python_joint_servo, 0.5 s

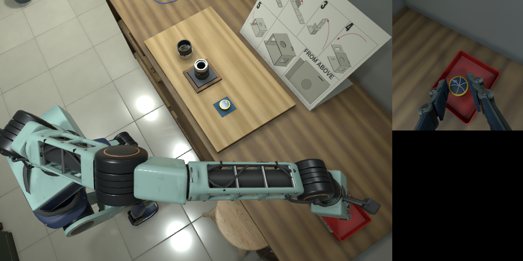R joints 65 64 37 48 -44 42 -162, 564 -640 90, 38 -43 -82, -76 -65 -1, 36. Torso joints 269. Base. Camera 270 -472 811, 16 33 -93, 77 -63 -8
arm.servo_j([1.127, 1.124, 0.653, 0.830, -0.772, 0.739, -2.833])
arm.gripper.move(0.036)
torso.move(0.269)
base.move(0.000, 0.000, 0.000)

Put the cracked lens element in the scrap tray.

arm.servo_j([1.113, 1.168, 0.645, 0.764, -0.774, 0.740, -2.844])
arm.gripper.move(0.026)
